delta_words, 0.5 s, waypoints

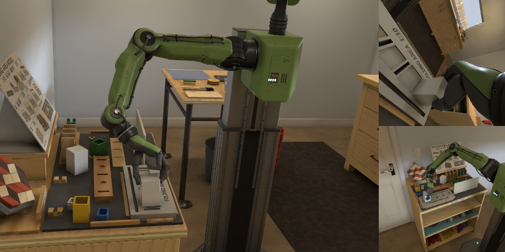R -73 594 1128, 13 85 -50, 97 -2 23, 51, tips 17 13 125, 21 80 125, 4 79 125, -10 41 66. Base. Camera 701, 3 34 94, 100 -8 0

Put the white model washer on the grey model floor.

R right 3 down 4 near 2 tipaway 1 tipleft 2 close 14t500514499i500492499m500495499r500499500 B500500500
